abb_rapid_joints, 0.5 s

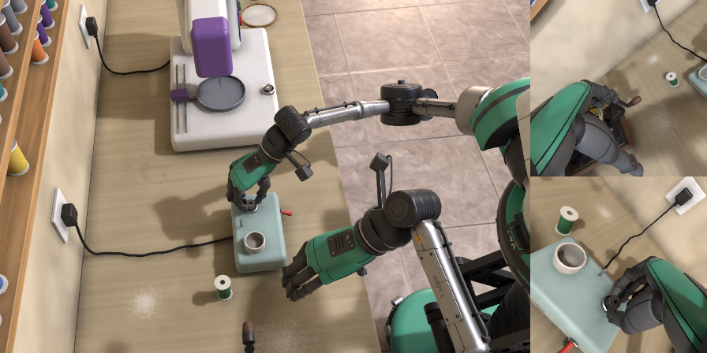R joints 55 45 -31 100 50 -78 15, 609 -236 85, 0 -1 -100, 96 27 0, 16, tips 15 31 124, 21 63 125, 4 61 125, -12 57 122, -27 59 109. L joints 119 38 -75 110 76 -98 69, 505 69 302, 0 0 -100, -100 0 0, 96, tips 15 12 123, 21 -106 124, 4 -106 125, -13 -107 122, -28 -104 102. Torso joints 173. Camera 625 497 1148, -4 -60 -80, -99 10 -3
T_ROB_R: MoveAbsJ [55.4,44.8,-30.8,100.1,50.0,-78.4,14.5], vmax, fine, tool0;
T_ROB_R: g_MoveTo 16.2;
T_ROB_R: Set_thumb [14.7,30.7,124.1];
T_ROB_R: Set_index [21.2,63.3,125.2];
T_ROB_R: Set_middle [3.9,60.6,124.6];
T_ROB_R: Set_ring [-12.5,56.8,121.8];
T_ROB_R: Set_little [-27.1,58.8,109.3];
T_ROB_L: MoveAbsJ [119.1,37.8,-74.7,109.8,75.7,-97.7,69.0], vmax, fine, tool0;
T_ROB_L: g_MoveTo 96.0;
T_ROB_L: Set_thumb [15.1,12.0,123.1];
T_ROB_L: Set_index [21.1,-105.7,124.2];
T_ROB_L: Set_middle [4.0,-106.2,125.3];
T_ROB_L: Set_ring [-12.5,-106.9,121.5];
T_ROB_L: Set_little [-28.1,-104.4,102.2];
Set_torso [172.8];

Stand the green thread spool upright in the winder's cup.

T_ROB_R: MoveAbsJ [61.3,40.7,-32.4,97.3,50.6,-82.0,12.8], vmax, fine, tool0;
T_ROB_R: g_MoveTo 46.4;
T_ROB_R: Set_thumb [14.6,16.5,124.1];
T_ROB_R: Set_index [21.2,77.2,125.2];
T_ROB_R: Set_middle [3.8,77.5,124.7];
T_ROB_R: Set_ring [-12.5,79.0,121.8];
T_ROB_R: Set_little [-28.3,80.1,109.4];
T_ROB_L: MoveAbsJ [119.1,37.9,-74.7,109.8,75.7,-97.6,68.9], vmax, fine, tool0;
